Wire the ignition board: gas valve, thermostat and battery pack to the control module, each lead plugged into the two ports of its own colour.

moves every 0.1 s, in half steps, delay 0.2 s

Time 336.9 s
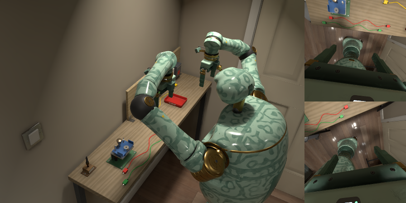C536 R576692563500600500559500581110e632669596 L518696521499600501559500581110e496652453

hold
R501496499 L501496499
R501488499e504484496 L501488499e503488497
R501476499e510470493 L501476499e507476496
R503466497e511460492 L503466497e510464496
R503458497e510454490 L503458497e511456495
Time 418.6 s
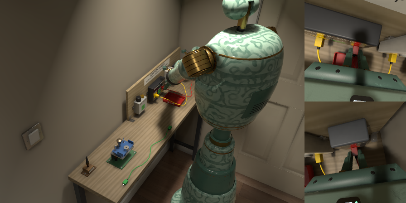C536 R559765711457587524550501587017e629691648 L528765657459588524549500587017e535695577

R503502499500500500500
hold
hold
R504502500498500499514 L504498500500500500514
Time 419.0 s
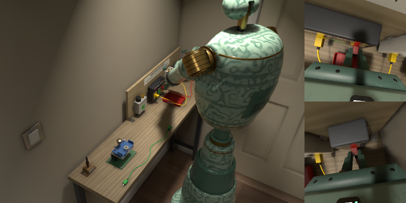C536 R559765711457587524550501587017e629691648 L528765657458588524549499587017e535695577

hold
R504502500501500498500
L501500498
R501494498 L502498496
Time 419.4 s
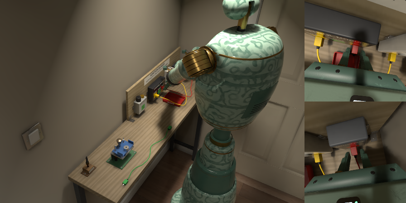C536 R560765711457587523550501587031e629691648 L529765657458588524550499587031e535695577

R507478495500506500500 L508480493500496500500
R517462489500514500500 L515462485500492500500
R523460478500524500500 L511458470500488500500
R518464469500532500500 L499464454499484502500e477522470
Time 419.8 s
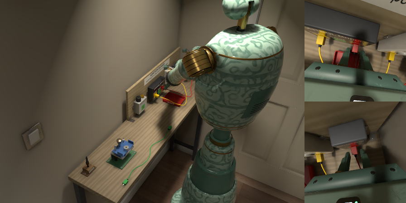C536 R561762710458587525553501585031e632691649 L530762656458588523548499588031e535695576

R512474463500536500500 L484476444499480502500e475524465
R507486461500538500500 L475490440500478500500
R506496463502538501500 L470496440500478500500
R504498462502538501503 L471498438499480502503
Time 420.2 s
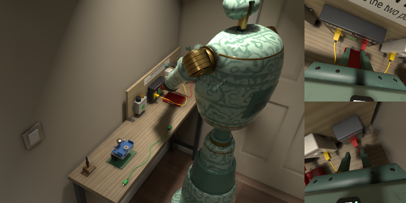C536 R565755704466587534571501570031e645694648 L529756646455587518537499593031e530700569

R504498462500538500500 L470500437499480502500
R502498461500538500500e488518480 L470502437497478501500e487522455
R503500459501538498500 L470502437497478501500
R505500460501538498500 L469500439499480502500
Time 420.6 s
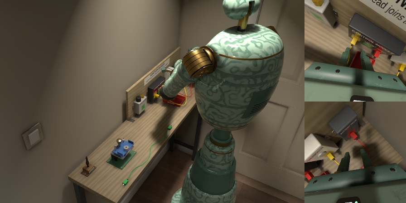C536 R566755695476587543588501547034e646700644 L523756633453587511522499598034e527707559

R505500460502538501500 L471500438499480502500
R503498459502538501503 L471500438499480502503
R504498457500538500500 L471500438500480500500e496516455
R506500458501538498500 L471500438500480500500
